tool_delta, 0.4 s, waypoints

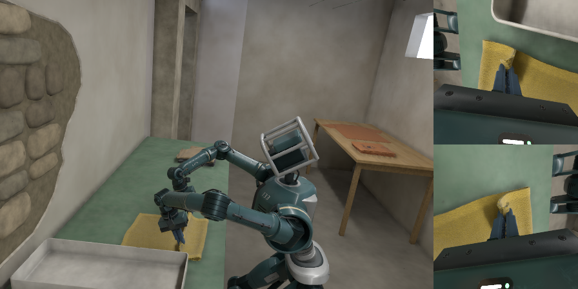R -51 801 1363, 40 92 -3, 92 -40 -6, 4. L -68 801 1119, 39 92 -3, -92 39 5, 4. Base. Camera 866, 3 31 95, 100 -10 0

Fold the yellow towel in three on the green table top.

R499468509488500500497 L500532509512500500497 B500500500
